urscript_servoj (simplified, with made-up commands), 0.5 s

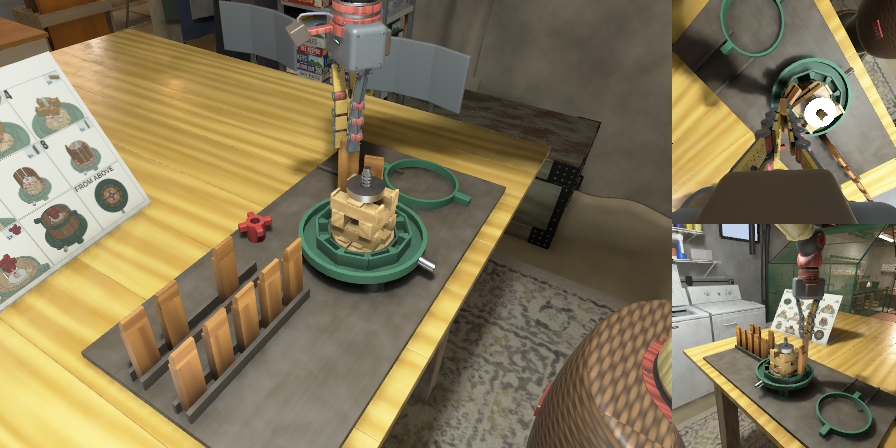R joints -3 7 24 87 -1 61 121, 599 23 196, 1 -1 -100, -88 47 -2, 9. Torso joints 276. Camera 196 548 558, 49 -60 -63, -76 -64 2
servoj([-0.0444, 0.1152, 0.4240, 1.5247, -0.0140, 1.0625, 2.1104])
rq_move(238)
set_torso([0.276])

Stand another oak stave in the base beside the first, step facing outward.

servoj([-0.0452, 0.1171, 0.4458, 1.5458, -0.0015, 1.0216, 2.1052])
rq_move(255)
